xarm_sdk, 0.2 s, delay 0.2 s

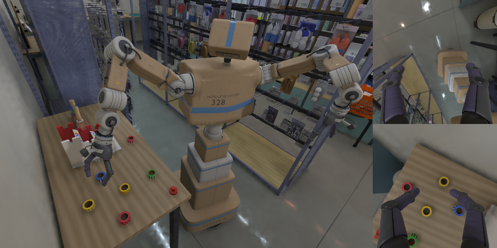R 306 -678 169, 31 -35 -88, -75 -66 0, 64, tips 0 -40 146, 0 40 147. L 454 280 235, 0 0 -100, 0 -100 0, 126, tips 0 75 146, 0 -74 147. Base. Camera 830 -544 772, -74 31 -60, 35 93 5
right.set_servo_cartesian([305.7, -678.3, 168.8, 179.8, -27.8, -48.4])
right.set_gripper_position(429)
right.move_thumb(0.0, -40.2, 145.6)
right.move_index(0.0, 40.1, 146.9)
left.set_servo_cartesian([453.6, 279.9, 234.6, -179.9, 0.1, 0.0])
left.set_gripper_position(850)
left.move_thumb(0.0, 74.5, 146.0)
left.move_index(0.0, -74.0, 146.6)
base.move(0.0, 0.0, 0.0)

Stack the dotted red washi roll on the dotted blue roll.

right.set_servo_cartesian([351.4, -644.9, 120.7, 180.4, -37.4, -34.9])
right.move_thumb(0.0, -41.1, 145.5)
right.move_index(0.0, 40.0, 146.9)
left.set_servo_cartesian([453.3, 279.7, 234.7, -179.9, 0.1, 0.0])
base.move(0.1, 0.0, 0.0)
